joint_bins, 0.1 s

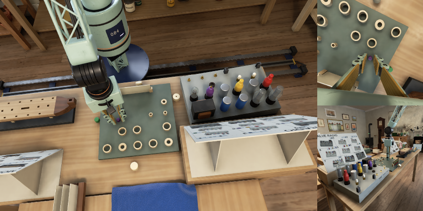R joints 30 40 111 0 29 -7, 653 -368 40, 0 0 -100, -39 -92 0, 29. Torso joints 11. Base. Camera 1109 -458 880, -39 27 -88, 68 73 -8

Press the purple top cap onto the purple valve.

128 128 128 128 128 128 0 128 128 128 128
